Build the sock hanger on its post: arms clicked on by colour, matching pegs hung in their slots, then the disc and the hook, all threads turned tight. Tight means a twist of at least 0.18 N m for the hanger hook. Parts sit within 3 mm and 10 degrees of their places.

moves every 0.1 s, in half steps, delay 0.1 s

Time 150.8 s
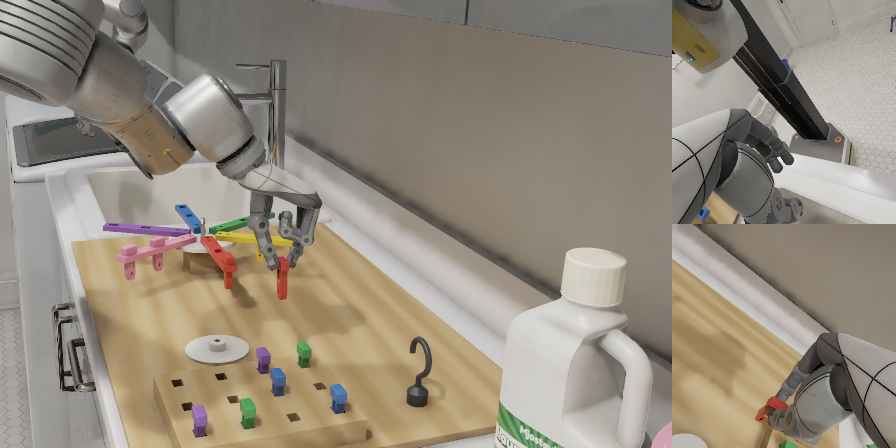C517 R483598518500600500593500536002t516536634i518561635m507548569r489545561e435519426 L375592696500600500538500592038t514477634i526423636m507423636r489457571e315504696

R449490615e574536588
R450492613e572536600
R450492613
R450492613
R452490611
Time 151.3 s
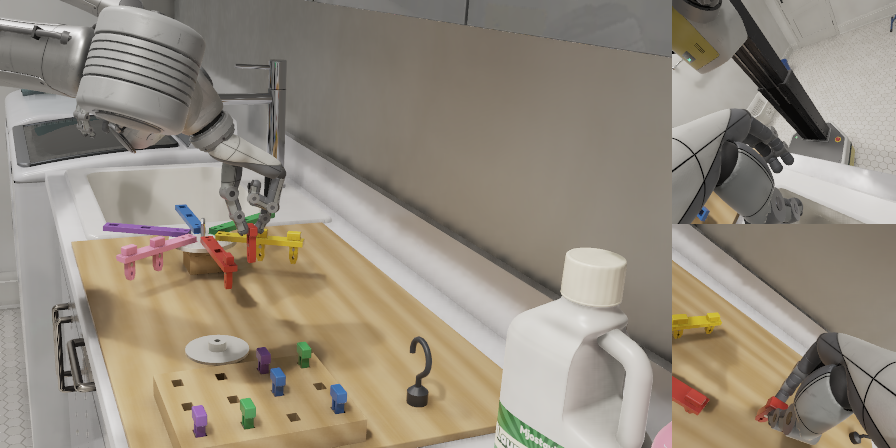C517 R470596548500600500593500536002t516536634i518561635m507548568r488547560e453530450 L375592696500600500538500592038t514477634i526423636m507423636r489457571e315504696

R452492609e542524628
R453494603e532514629
R462508580
R475520551
R487516523
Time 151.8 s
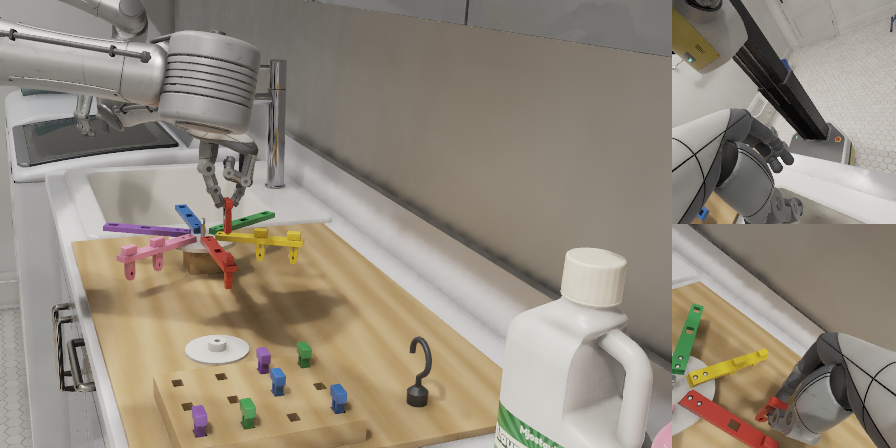C517 R459595576500600500593500536002t516536634i518561635m507548568r488547560e464536482 L375592697500600500538500592038t514477634i526423636m507423636r489457571e314504696

hold
hold
hold
hold
hold
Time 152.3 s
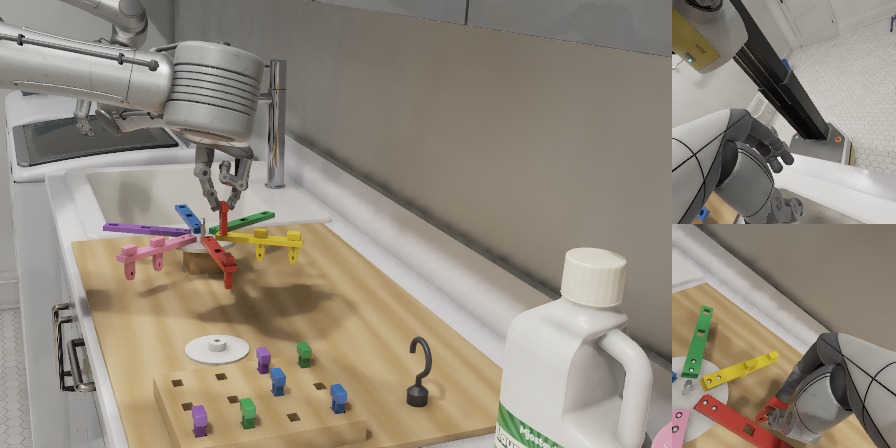C517 R457597579500600500593500537002t516536634i518561635m507548568r488547560e464538486 L375592696500600500538500592038t514477634i526423636m507423636r489457571e314504696

R500498498
R500498496
hold
hold
hold
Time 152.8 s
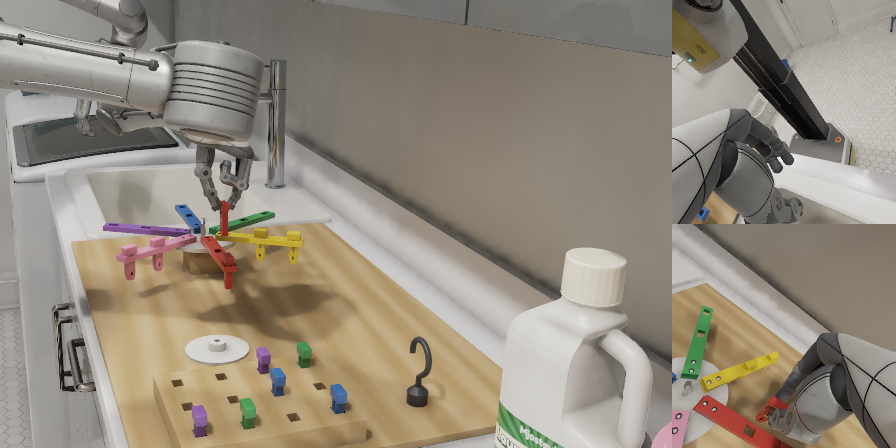C517 R458597580500600500593500537002t516536634i518561635m507548568r488547560e464538486 L375592696500600500538500592038t514477634i526423636m507423636r489457571e314504696

hold
R491508493496502501500
R485516490494504503500
R487520492496504501500
R495520495
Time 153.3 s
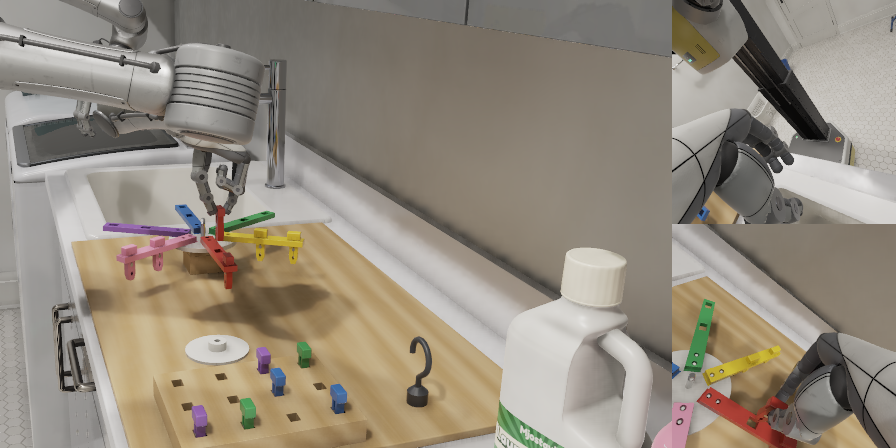C517 R456599579499600498594502535002t516536634i518561635m507548568r488547560e464539487 L375592696500600500538500592038t514477634i526423636m507423636r489457571e314504696

R499514496
R499508496
R499508496
R498510498
R498510498
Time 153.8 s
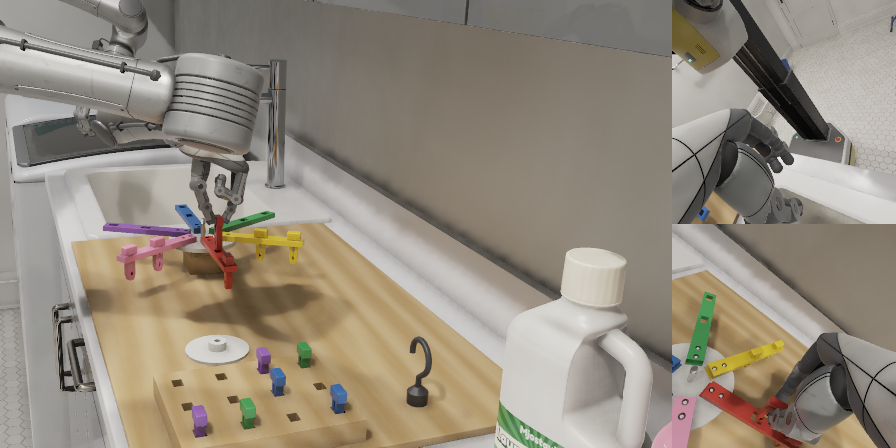C517 R455603578499600497594502534002t516536634i518561635m507548568r488547560e463542487 L375592696500600500538500592038t514477634i526423636m507423636r489457571e314504696

R498510498
hold
hold
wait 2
R499500496
hold
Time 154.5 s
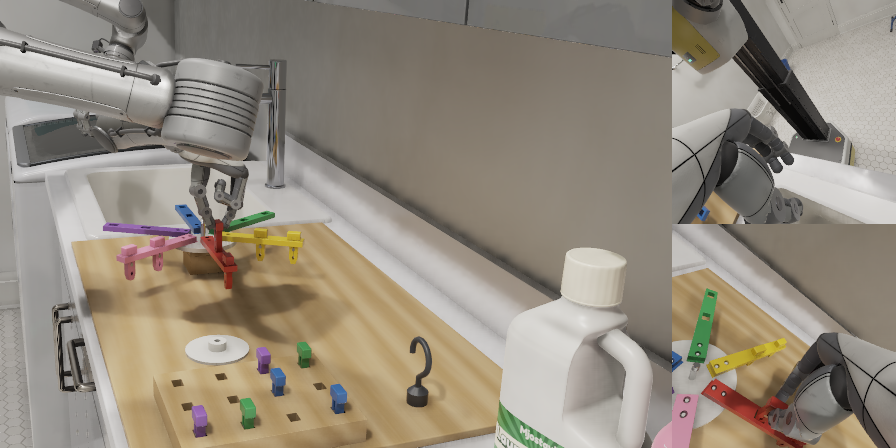C517 R455605578499600497594502535002t516536634i518561635m507548568r488547560e463544487 L375592696500600500538500592038t514477634i526423636m507423636r489457571e314504696

R499498496
hold
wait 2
R499528496e498512504
R498552498t502512496i501490497
R499546496
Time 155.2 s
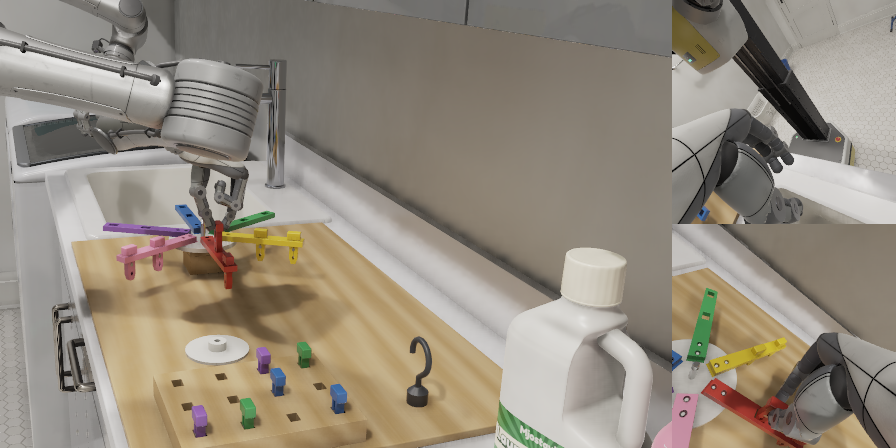C517 R455607578499600497594502534002t516536634i518561635m507548568r488547560e463545487 L375592696500600500538500592038t514477634i526423636m507423636r489457571e314504696

R499524496
hold
R498502498
R498498498
R498498498t502510497i502488496
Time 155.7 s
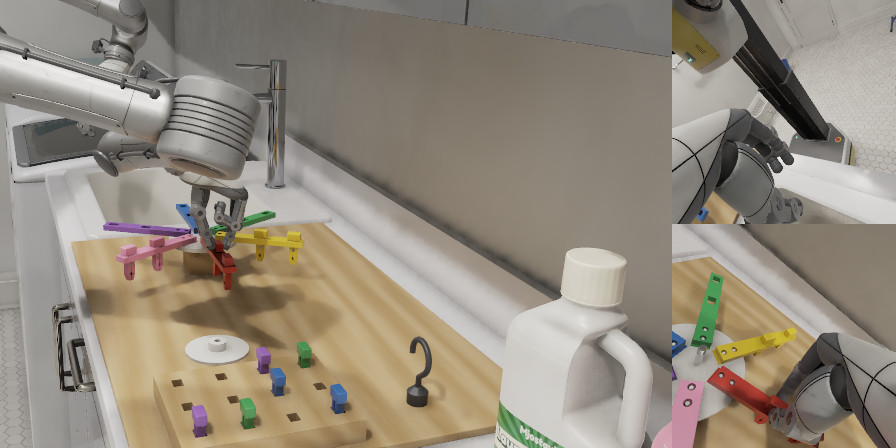C517 R455614578499600497594502534001t516538634i517562636m507548568r488547560e462549487 L375592696500600500538500592038t514477634i526423636m507423636r489457571e314504696

Rt502507498i502491497
Rt500502499i500497499
R498500498t500499500i500501500
hold
Ri500501500
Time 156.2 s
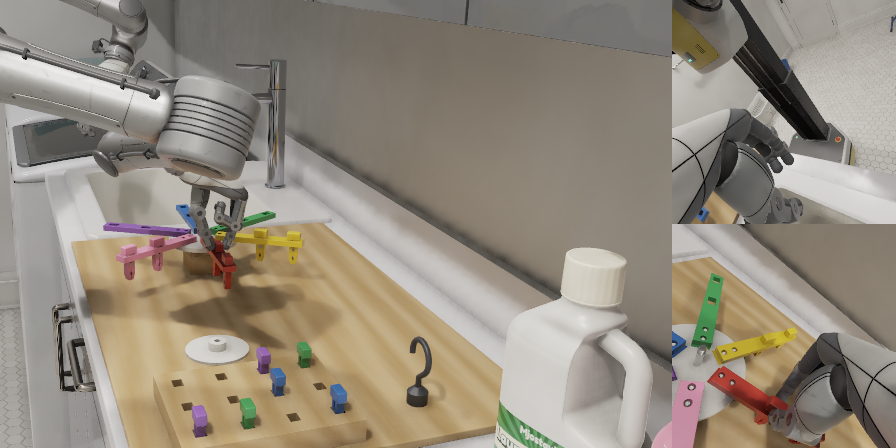C517 R455614578499600497594502534003t516536634i517563636m507548568r488547560e462549487 L375592696500600500538500592038t514477634i526423636m507423636r489457571e314504696

Rt500499500i500501500
R499494496t499497500i499503500
R499470490500490500500t499493500i499509499m500499503r500498503
R501446478500478500500t498490500i499511499m500497505r500499505
R502452448500458500500m500499507r501499506e497438415
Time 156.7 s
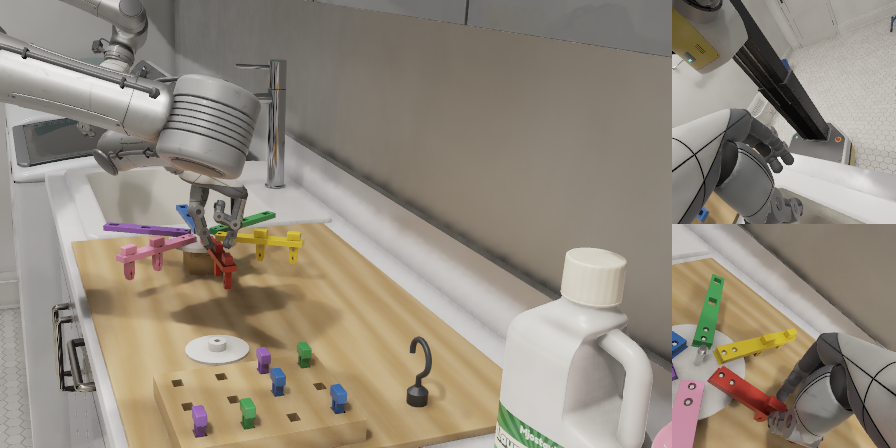C517 R455612578499600497593502537009t516533634i517567636m507548569r488546560e462548486 L375592696500600500538500592038t514477634i526423636m507423636r489457571e314504696

R504474420500444502500t499496500r501499506
R506492406500436502500t500500501m500500503r500499505
R506500402500434502500t500501500m500500502r500498504
R506504404500434502500t500501500m499500502r500499503
R506506406500434502500m499500502
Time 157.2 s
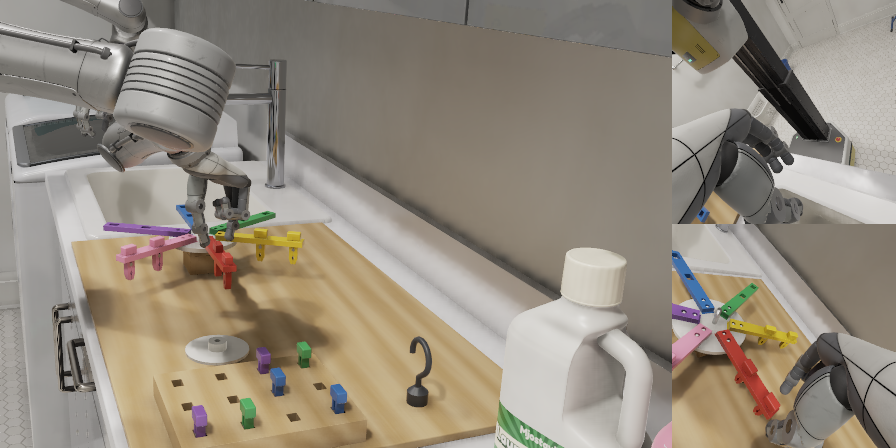C517 R457606559501600496564503577019t514526634i516576635m507546576r489544569e456533456 L375592696500600500538500592038t514477634i526423636m507423636r489457571e314504696

R504506406500434502500m500500502e446420417
R505504408500436502500m500500502
R506502416500444502500m500501502
R505502428500452502500
R504502434500456502500
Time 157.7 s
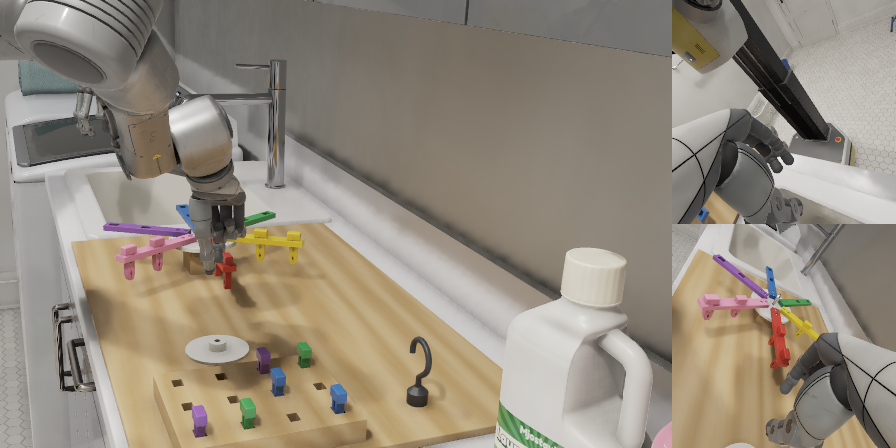C517 R458607535502600496511503599019t515526634i516576635m507546579r489544571e443513436 L375592696500600500538500592038t514477634i526423636m507423636r489457571e315504696

R508502438498460502500e496436518
R505502444498462502500e495474505
R501502446498462502500e490510485
R500502436498454502500
R502504418498444504500
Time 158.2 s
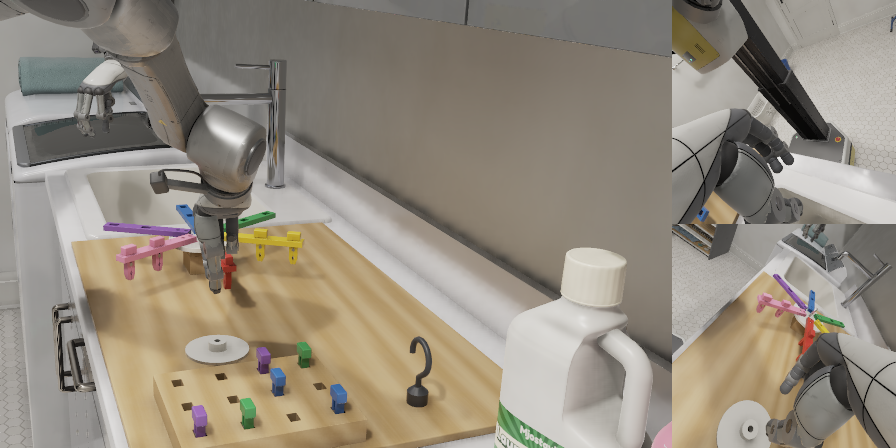C517 R460608520503600498475503597019t515526634i516576635m507547580r489544571e439503434 L375592696500600500538500592038t514477634i526423636m507423636r489457571e315504696

R503504410500436504500
R505502408500434504500
R505502408498434504500
R506504406498434504500
R506504406498434502500e507504507
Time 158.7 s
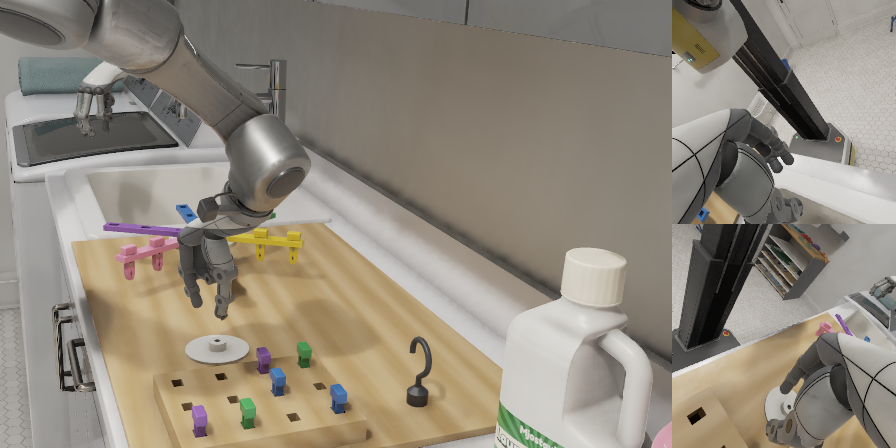C517 R461609498503600500427502568019t515526634i516576635m507547580r489544571e435507429 L375592696500600500538500592038t514477634i526423636m507423636r489457571e315504696

R504506406496434501500
R506504406496434501500
R506504404496434503500
R506506404498434502500
R504506406498434502500
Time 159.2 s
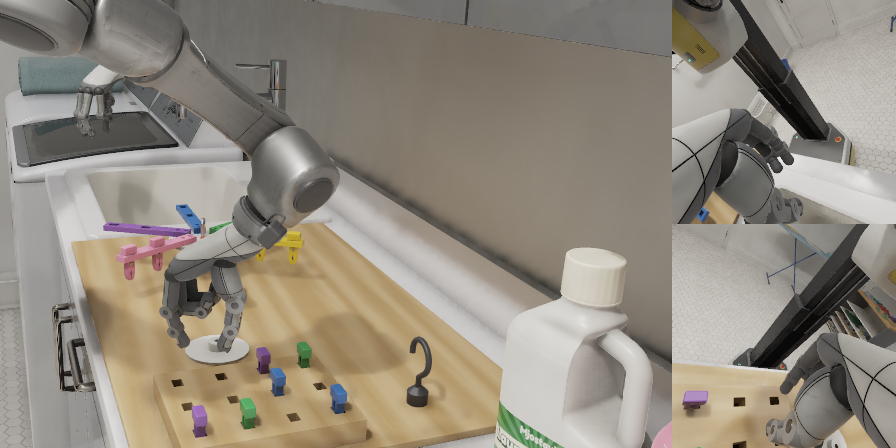C517 R463610473502600501401502515019t515526634i516576635m507547580r489544571e434508428 L375592696500600500538500592038t514477634i526423636m507423636r489457571e314504696

R502514416496438501500
R502526432496444501500e506508503
R501524456496462501500e509504507
R501512480498482500500
hold
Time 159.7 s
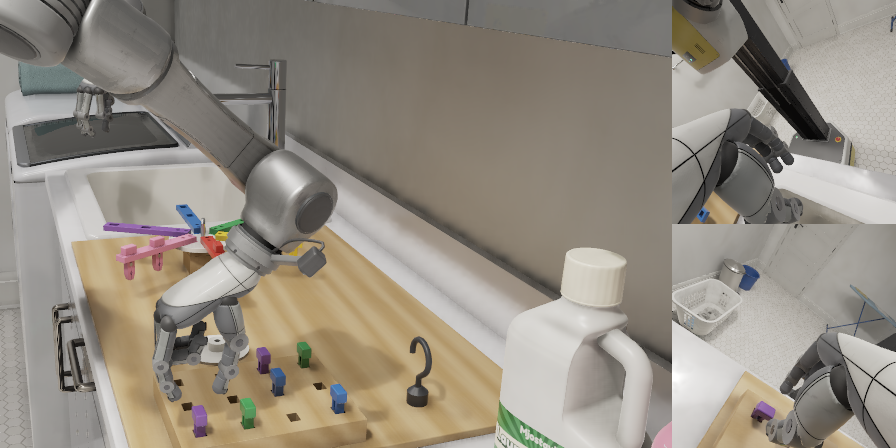C517 R464614454500600501406500466019t515526634i516576635m507547580r489544571e433509427 L375592696500600500538500592038t514477634i526423636m507423636r489457571e315504696

hold
hold
hold
hold
hold
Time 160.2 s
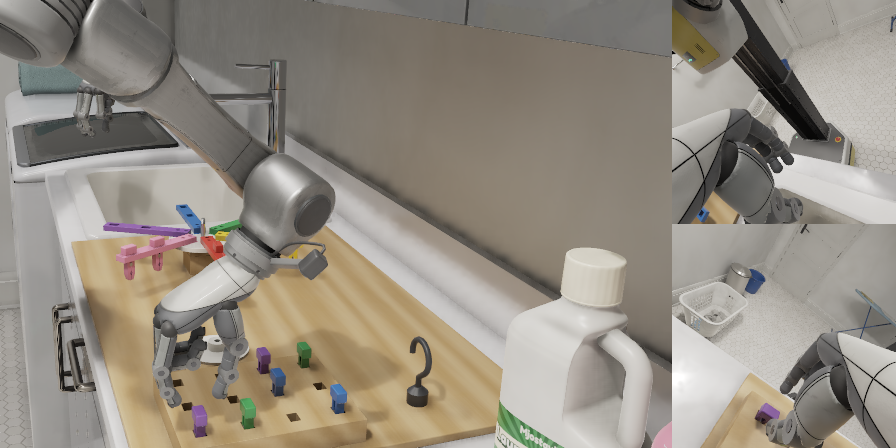C517 R464615454500600500407500464019t515526634i516576635m507547580r489544571e433510427 L375592696500600500538500592038t514477634i526423636m507423636r489457571e315504696

hold
R498512502t500502500i500499500
R498524504498502500500t501504500i500496500
R498526504t501504500
R498518500500500500500t501504500i500496500
R498510498t501503500i500496500
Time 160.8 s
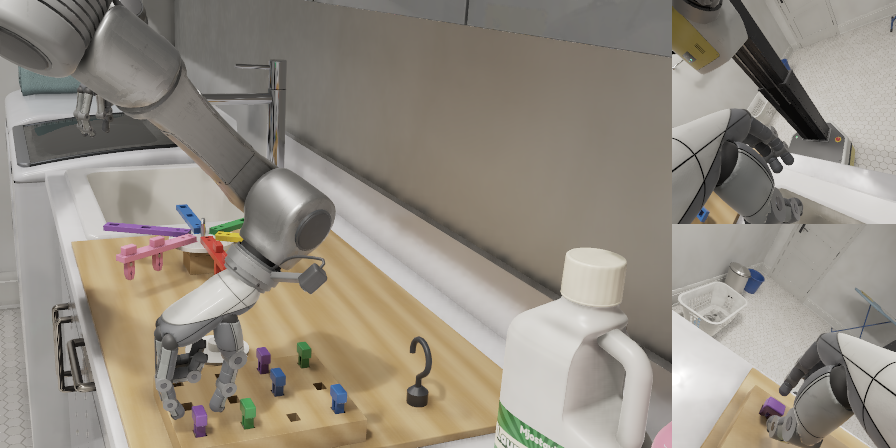C517 R464619454500600499407500464014t515530634i516573635m507547580r489544571e435512428 L375592696500600500538500592038t514477634i526423636m507423636r489457571e315504696

R498504500t500503500i500496500
Rt500503500i500496500
Rt500503500i500495500
Rt500503500i500495500
Rt500503500i500495500
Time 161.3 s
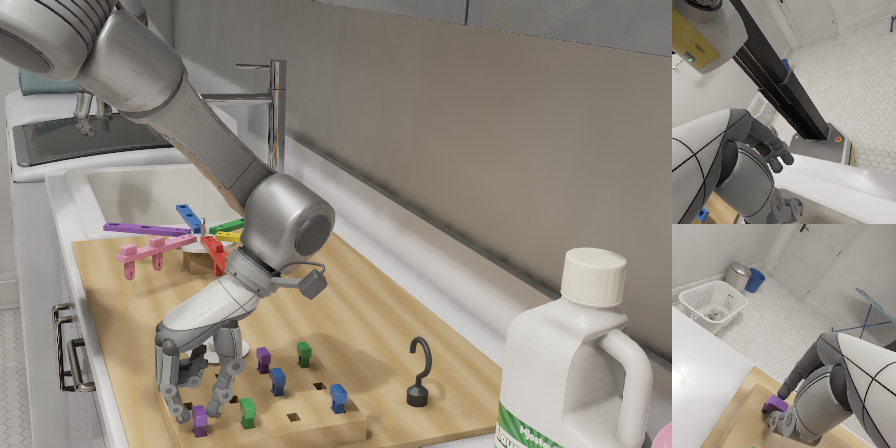C517 R464620454500600500407500464006t516535634i517567635m507547580r489544571e436512428 L375592696500600500538500592038t514477634i526423636m507423636r489457571e315504696

Rt501503500i501495500
R498496498t501504500i501495500
R498486498t500502499i500497499
R496472501t501506498i501493497m500500498r500500498
R493450509500498500500t501511497i502489496m500500496r500500497
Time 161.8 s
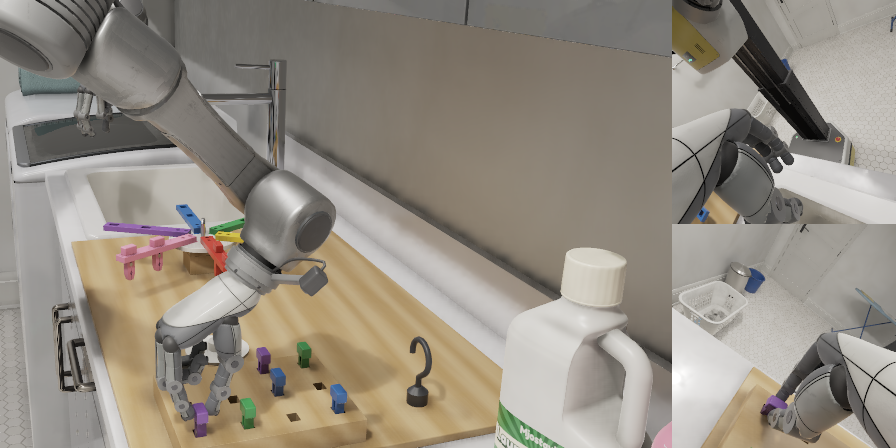C517 R464619454500600500407500464002t516536634i517563636m507547580r489544571e435512428 L375592696500600500538500592038t514477634i526423636m507423636r489457571e315504696

R489432523500492500500t501511497r500500497
R474440561500486500500t501512497m500500497r500500497
R457460599500480500500t501511496m500500497r500500497
R450476623500476500500t501511496i501489496m500500497r500500497e545496546
R448482626500476502500t501510497m500500497r500501497e557498562
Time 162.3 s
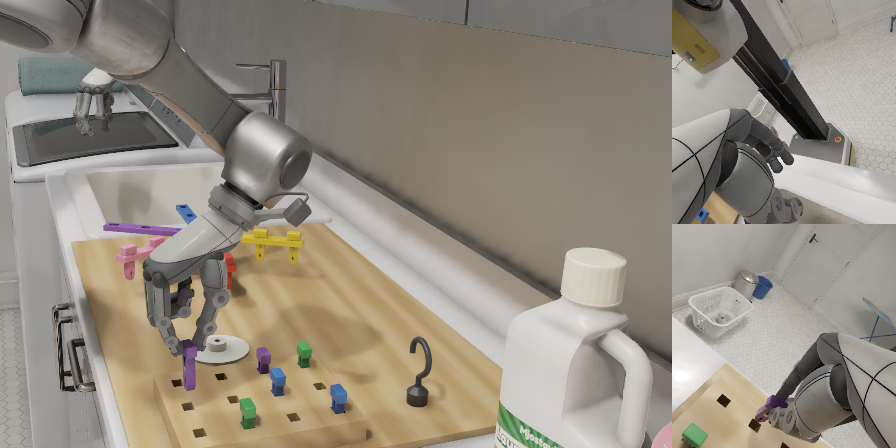C517 R458606470501600500412501453001t516538634i518562636m507547574r489544566e434507428 L375592696500600500538500592038t514477634i526423636m507423636r489457571e315504696

R448484626500476502500t501510497m500500497r500501497e562502570
R448486626502476502500e566504585
R448486625502476500500t501511497m500500497r500501497
R446486624502476500500
R446486624502476502500t501511497m500501497r500501498
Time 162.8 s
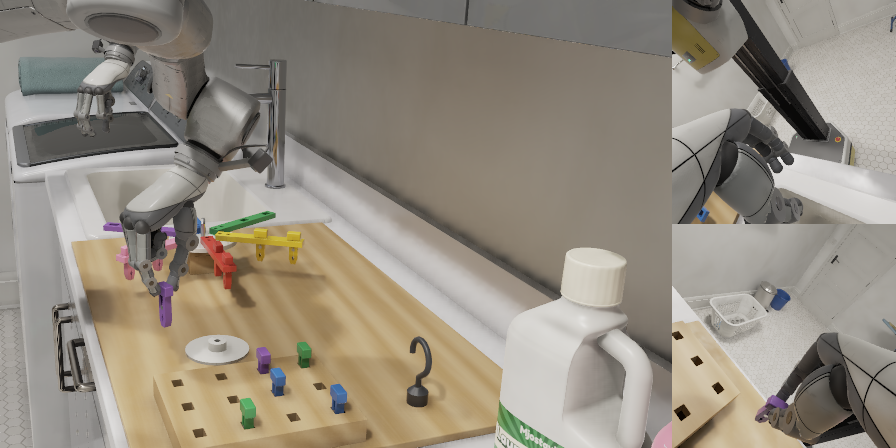C517 R445602503501600499424500435001t516537634i517562635m507548570r489545561e449507447 L375592696500600500538500592038t514477634i526423636m507423636r489457571e315504696

R446486626502476502500e554504632
R448486627502476502500e545500641
R448484625502476502500
R446484624502476502500
R446486624502476500500e509506652
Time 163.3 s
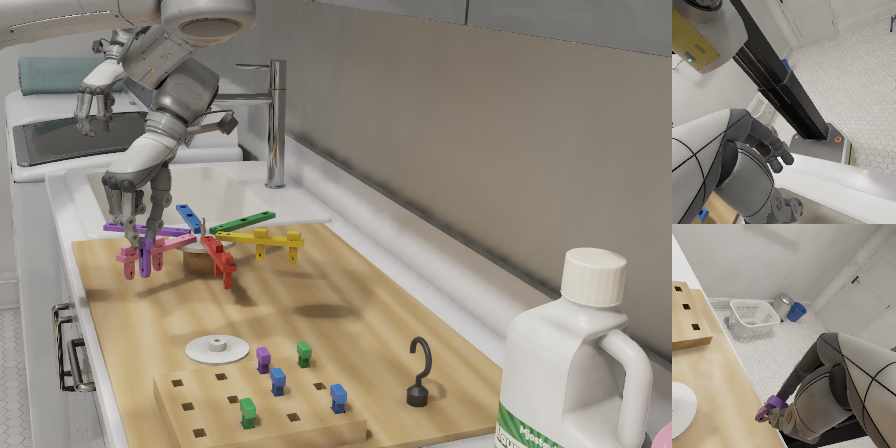C517 R432598536501600499440500420002t516538634i517562635m507549568r489546560e462509482 L375592696500600500538500592038t514477634i526423636m507423636r489457571e314504696

R446486624502476500500e497506651
R448486625502476500500e486510645
R448486623502476502500e474510640
R446486624502476502500e463508638
R446486624502476500500e451506635
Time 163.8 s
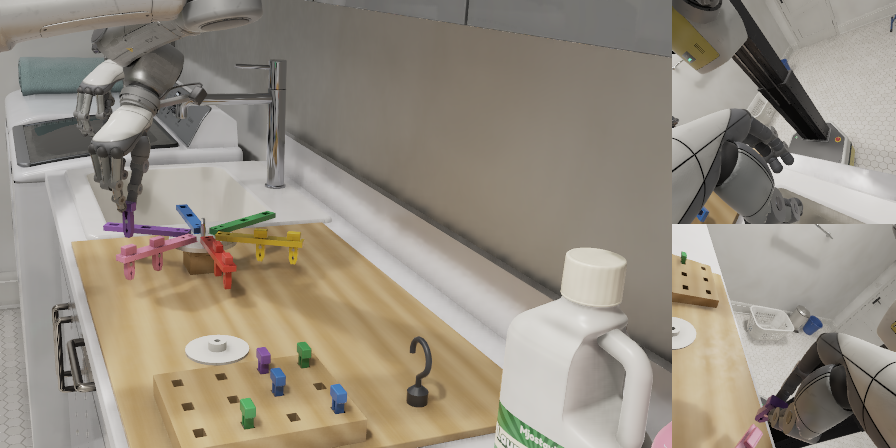C517 R419594570500600499459499409002t516538634i517562635m507549568r489546560e460510521 L375592696500600500538500592038t514477634i526423636m507423636r489457571e314504696

R448486623502476500500e441510630
R447490620504476500500e434514621
R449500615504476500500e430522612
R461522586502480500500
R477536552502486500500
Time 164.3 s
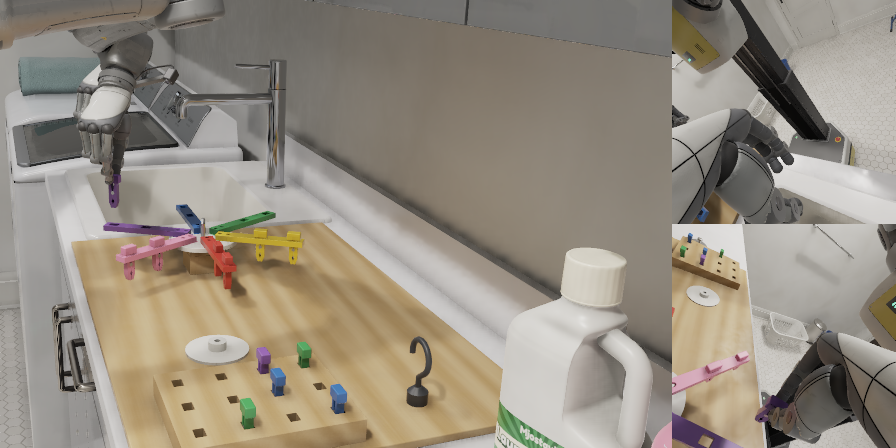C517 R405593602500600499480499402002t516537634i517562635m507549568r489546560e445513554 L375592696500600500538500592038t514477634i526423636m507423636r489457571e314504696

R491528521504492499500
R498510504
hold
hold
R497506508500502500500
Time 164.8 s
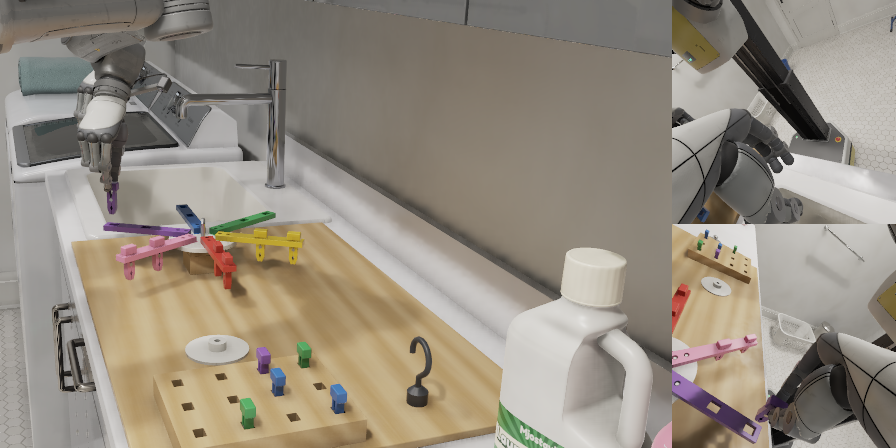C517 R404598607500600500485500401002t516538634i517562635m507549568r489546560e440518561 L375592696500600500538500592038t514477634i526423636m507423636r489457571e314504696

R498514516502504500500
R501516510
R500514500
R499510496
R499506496
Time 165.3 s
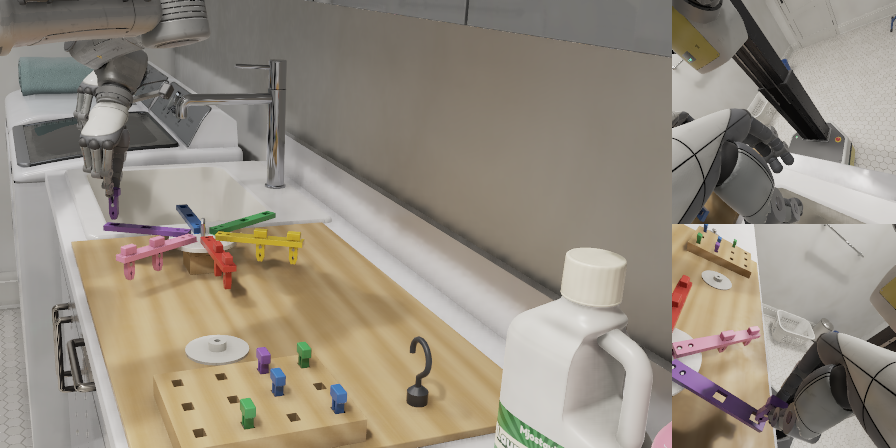C517 R404601609500600501483501401002t516538634i517562635m507549568r489546560e439520562 L375592696500600500538500592038t514477634i526423636m507423636r489457571e314504696

R499506496
R499510496
R498512498
R500510498
R500506496
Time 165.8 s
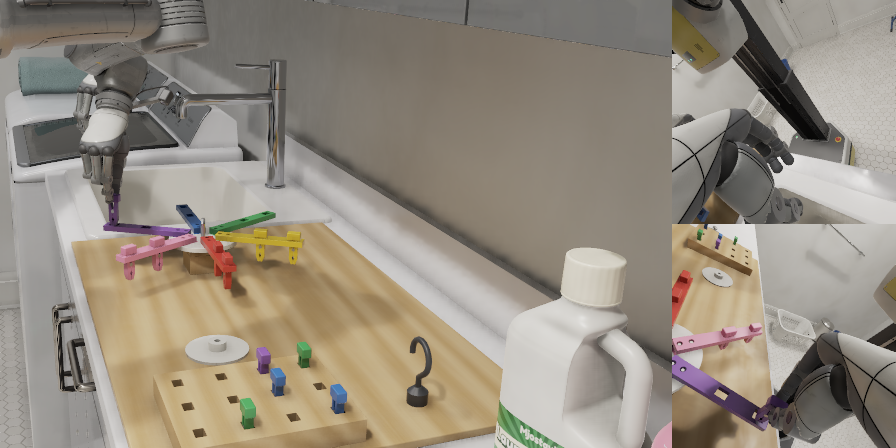C517 R404604609500600501483501401002t516538634i517562635m507549568r489546560e438523562 L375592696500600500538500592038t514477634i526423636m507423636r489457571e314504696

hold
hold
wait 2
R498498498
R498514498e493508511
R498540500e491524511
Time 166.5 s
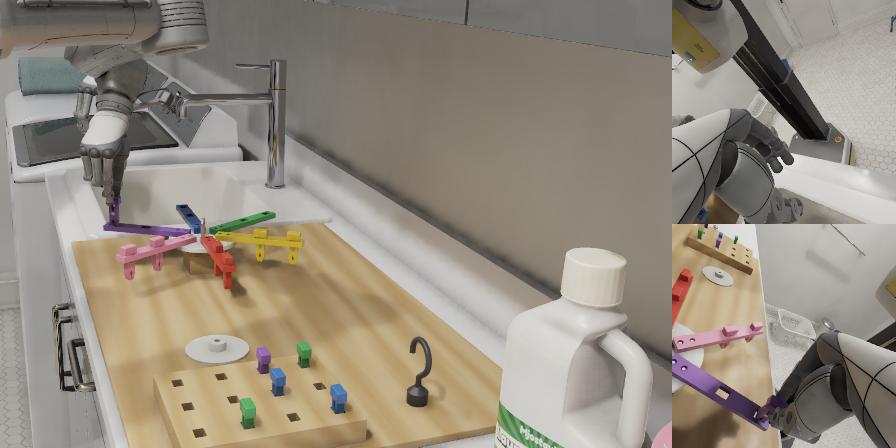C517 R404605609500600501483501401002t516537634i517562635m507549568r489546560e439523562 L375592696500600500538500592038t514477634i526423636m507423636r489457571e314504696

R498548500e491534509
R500532498e493524507
R500514496500500500500 Le506502501
R499504496
hold
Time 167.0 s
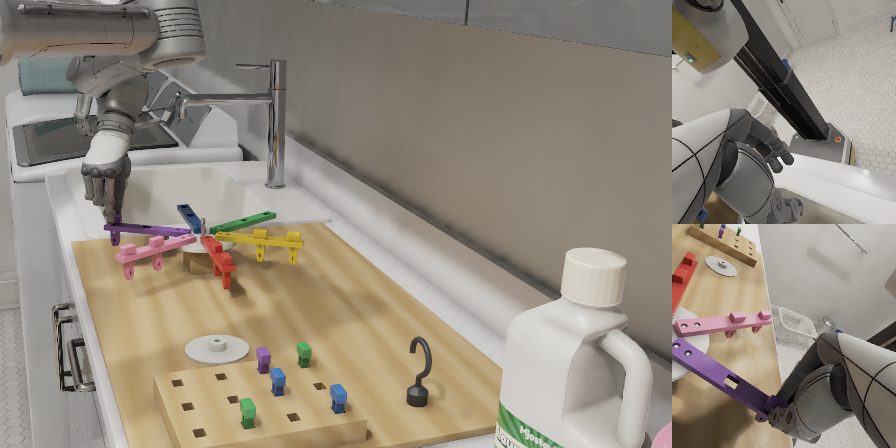C517 R404613610500600500483500401002t516538634i517562635m507549568r489546560e437528564 L375592696500600500538500592038t514477634i526423636m507423636r489457571e314505695

hold
hold
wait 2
R499496496
hold
R500498496
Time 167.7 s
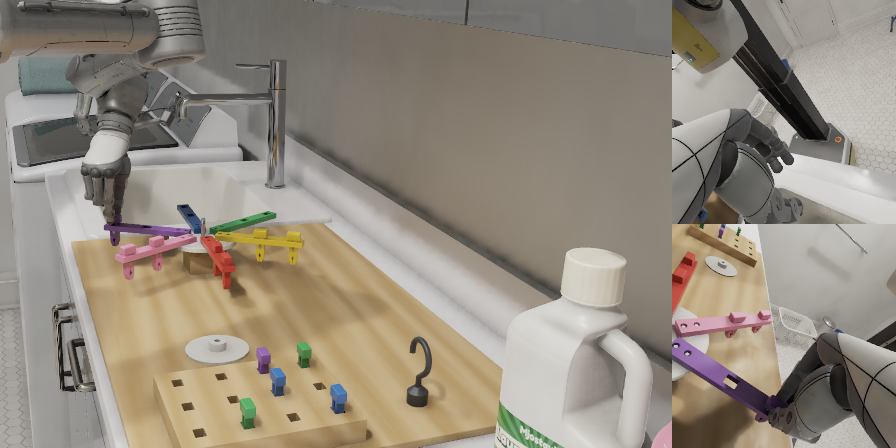C517 R404613609500600500483500401002t516538634i517562635m507549568r489546560e437528564 L375592696500600500538500592038t514477634i526423636m507423636r489457571e314504696

hold
hold
Rt501509498i501493498
R498500498t500503499i500498499
Rt500499500i500501500
hold
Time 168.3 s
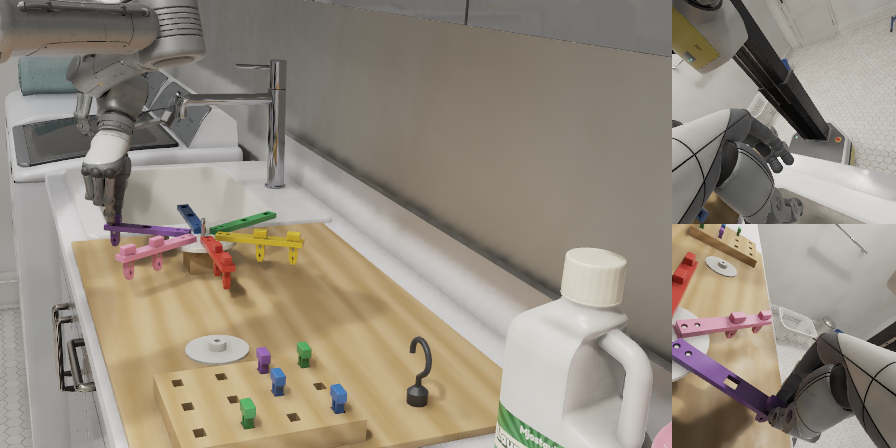C517 R404614609500600500483500401002t516537634i517563636m507549568r489546560e437528564 L375592696500600500538500592038t514477634i526423636m507423636r489457571e314504696

R499498496t500499500
R499494496t500499500i500501500
R503470490500504500500t500497500i500503500
R511446479500508500500t499493500i499508500m500499503r500499503
R531452445500514500500t499491500i499510500m500498505r500499506
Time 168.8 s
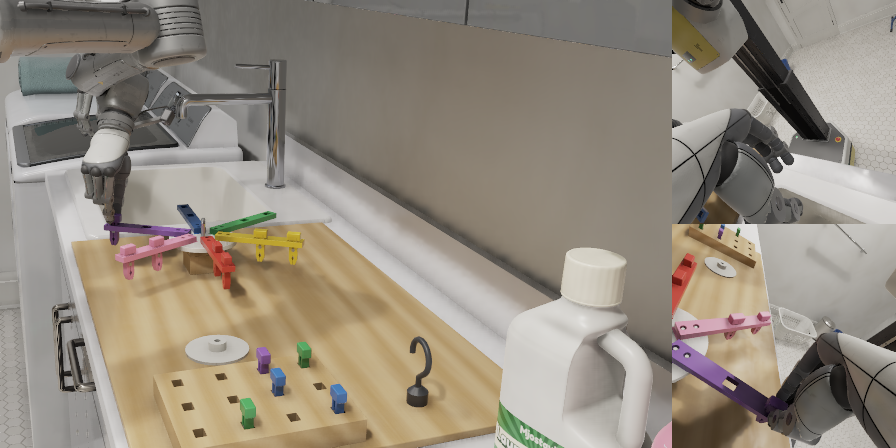C517 R404611609500600500482500402006t516535634i517565636m507549568r489546560e438526563 L375592696500600500538500592038t514477634i526423636m507423636r489457571e314504696

R553476412500522500500t499494500i499508500m500499508r500499507
R566494393500526500500m500500505r500499506e569482402
R568502390500526502500t500499500m500500503r500499505e564488393
R566504391498526502500m500500502e556492388
R566506389498526500500m500500502e549494385
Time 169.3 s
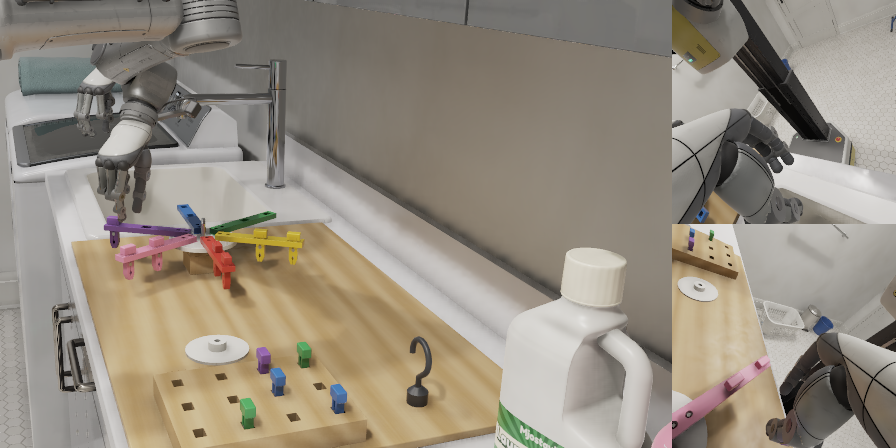C517 R418605588500600502464502407018t515527634i516575636m507547576r489544569e454519541 L376592696500600500538500592038t514477634i526423636m507423636r489457571e314504696

R566506391498526500500m500500502r500500501e538492386
R566506391498526500500m500500502e528490387
R566504391498526500500m500500502e520490386
R568504392498526500500m500501502e515496383
R568504394500526500500e506496388
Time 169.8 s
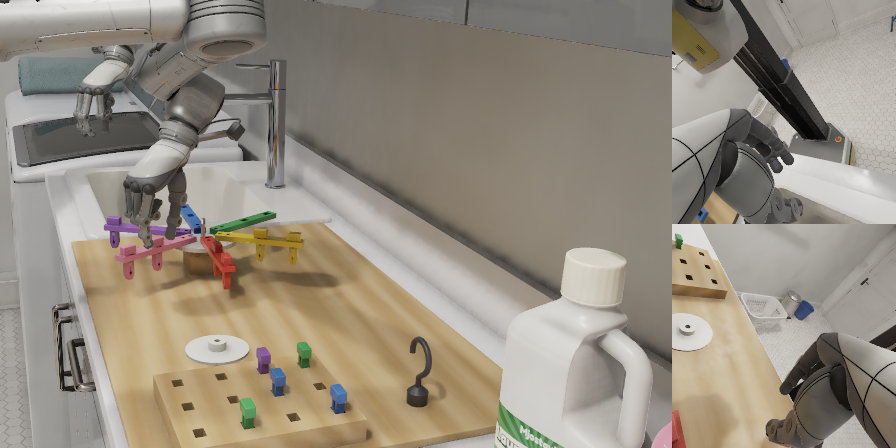C517 R436607560500600501443501418018t515526634i516575636m507546579r489544571e464516508 L375592696500600500538500592038t514477634i526423636m507423636r489457571e314505695

R566508391500526500500e498494391
R564506393498524500500e491496396
R566502395498524500500e486496403
R566504393498526500500e481496409
R566506393498526500500e478496417
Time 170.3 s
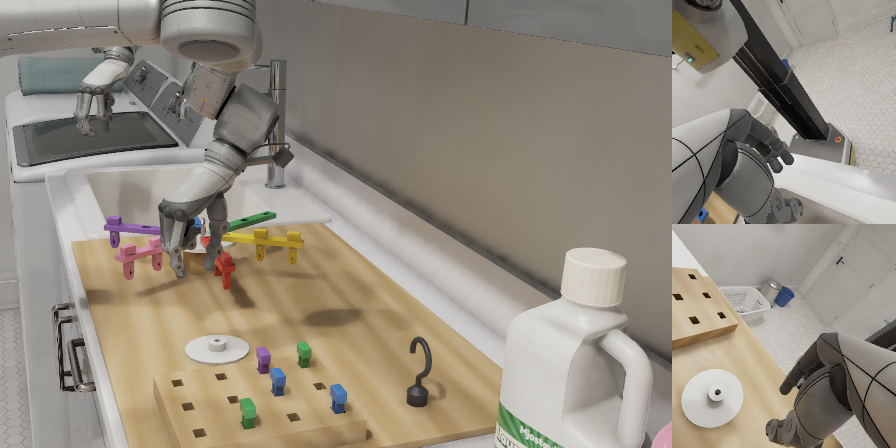C517 R454609532500600501425500434019t515526634i516575636m507547580r489544571e462515477 L375592696500600500538500592038t514477634i526423636m507423636r489457571e314504696

R566506393500526500500e477498427
R566506393500526498500
R566506393498524498500
R561508401498522498500
R546518423498520500500e491508479
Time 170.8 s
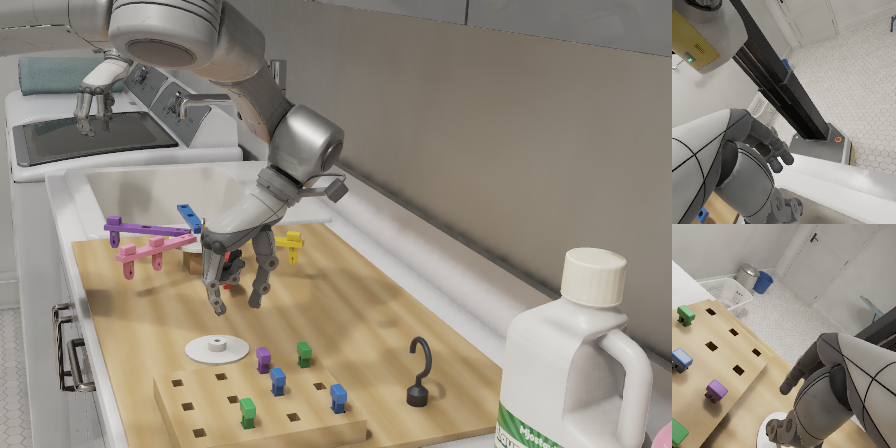C517 R472610504500600501411500454019t515526634i516575636m507547580r489544571e455514456 L375592696500600500538500592038t514477634i526423636m507423636r489457571e314504696

R530524451498514500500e499516494
R515518476498508498500e504514502
hold
hold
hold
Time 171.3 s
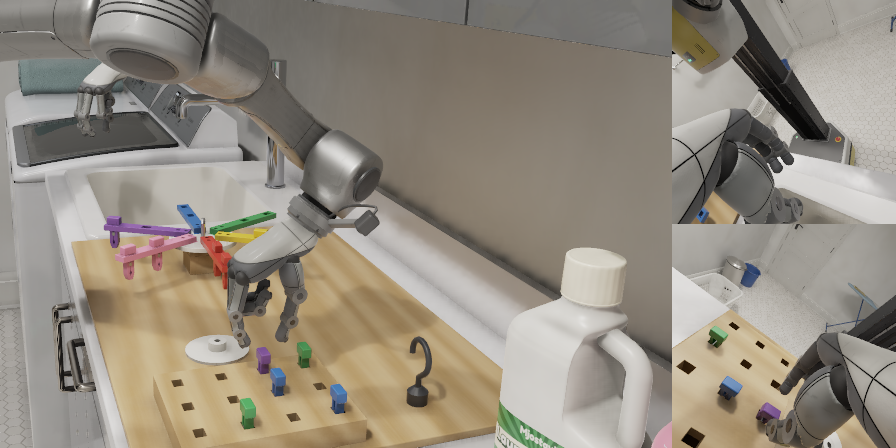C517 R480615492500600500407500464019t515526634i516575636m507547580r489544571e454516452 L376592696500600500538500592038t514477634i526423636m507423636r489457571e314504696

R498498500
hold
R500500500
R500500502
hold
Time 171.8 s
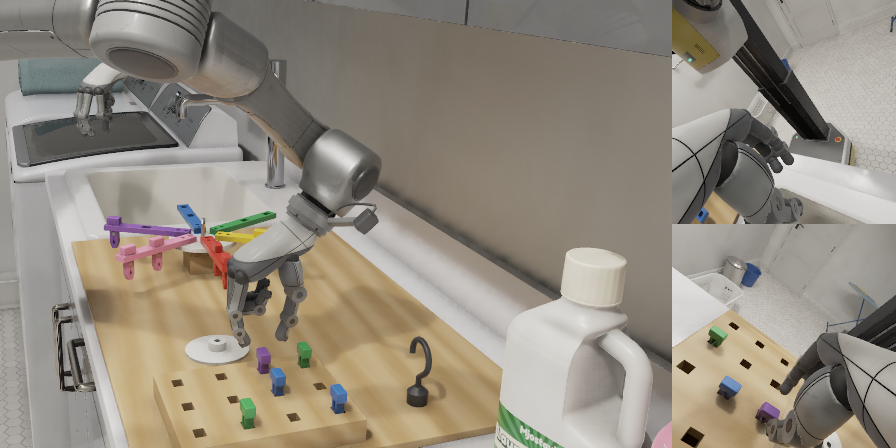C517 R480615492500600500407500464019t515526634i516575636m507547580r489544571e454516452 L375592696500600500538500592038t514477634i526423636m507423636r489457571e314504696

hold
hold
R496510498502500500500t501504500i500496500
R495522495t501505500i500494500
R497524496t501505500i500494500
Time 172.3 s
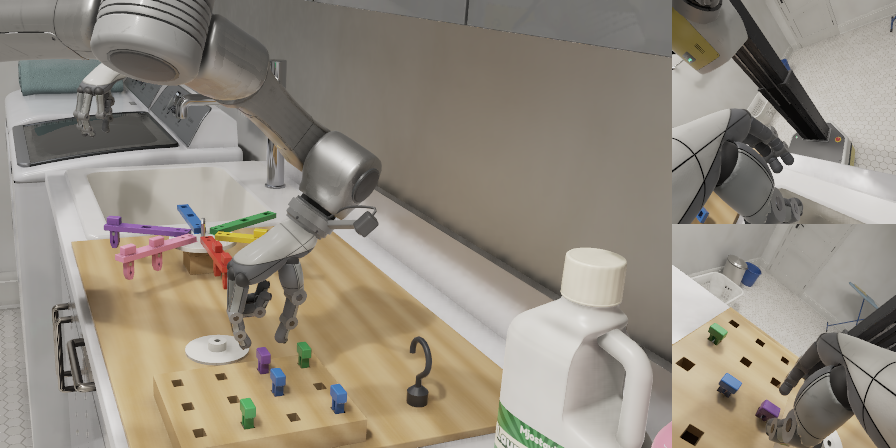C517 R479616492500600501407500464016t515528634i516573636m507547580r489544571e454517452 L375592696500600500538500592038t514477634i526423636m507423636r489457571e314504696

R498520498t501504500i501494500
R498510500t501504500i501494500
R498504500t501504500i501494500
Rt500504500i500494500
Rt500504500i500494500
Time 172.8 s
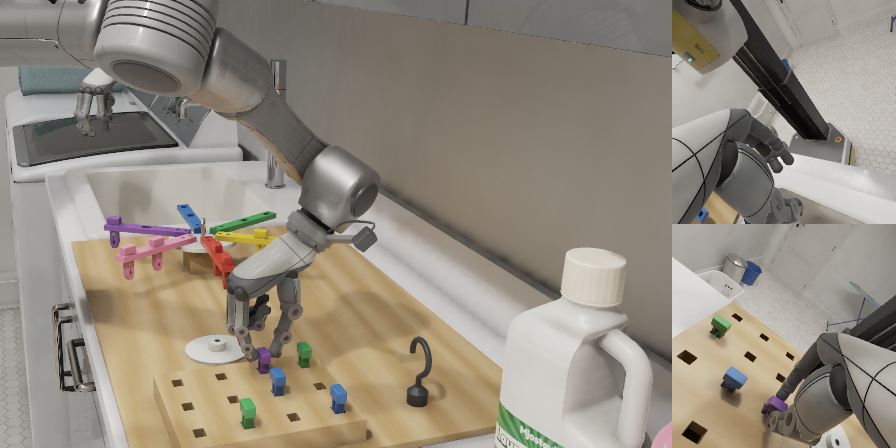C517 R479620492500600501407500464004t516535634i517564636m507547580r489544571e454519453 L375592696500600500538500592038t514477634i526423636m507423636r489457571e314504696

Rt500500499i500498500
Rt500504499i501495498r500500499
Rt501509497i502491496m500500497r500500497
R498498498t501513497i502489496
R498488498t501512496m500500496r500500497
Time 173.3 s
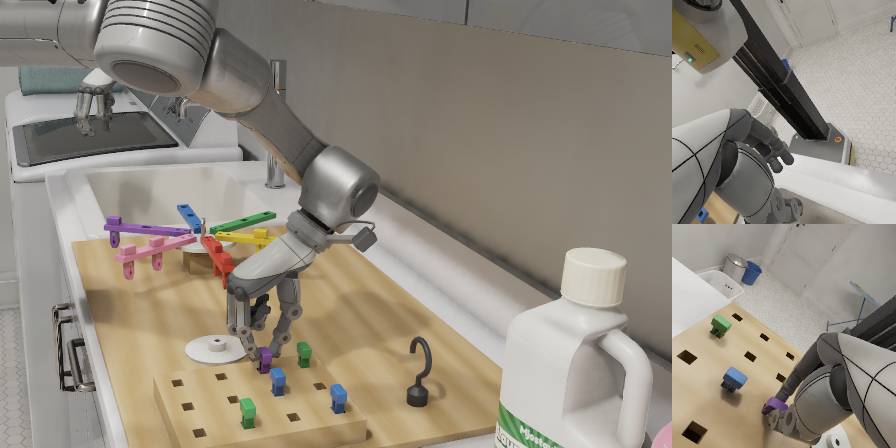C517 R479620492500600501407500464002t516536634i518561635m507548578r489544569e454519453 L375592696500600500538500592038t514477634i526423636m507423636r489457571e314504696

R496474500t501512497m500500497r500500497
R496452503500498500500t501511497m500500497r500500497
R490436513500492500500t501510497i502488496m500500497r500500497e496464501
R470440549500484500500t501510497m500500497r500501497
R451456587500476500500t501510497m500500497r500501497
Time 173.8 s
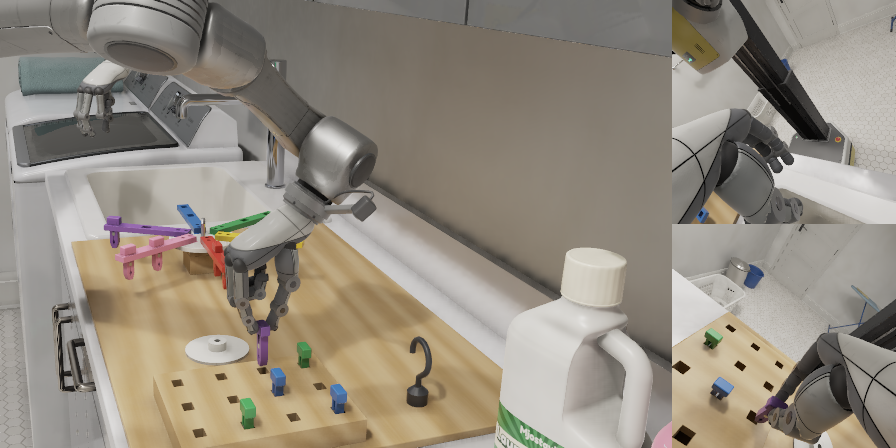C517 R478610494501600501408501460001t516537634i518561636m507548573r489544565e453514451 L375592696500600500538500592038t514477634i526423636m507423636r489457571e314504696

R442472606500472502500t501511497i501489496m500500497r500501497
R440480611500472502500t501511497m500500497r500501498e532494581
R438486611500472500500t501511497m500500497r500501498e533496593
R438486611500470500500t501511497m500501498r500501499e529500592
R438486609502470500500t501511497e526504602
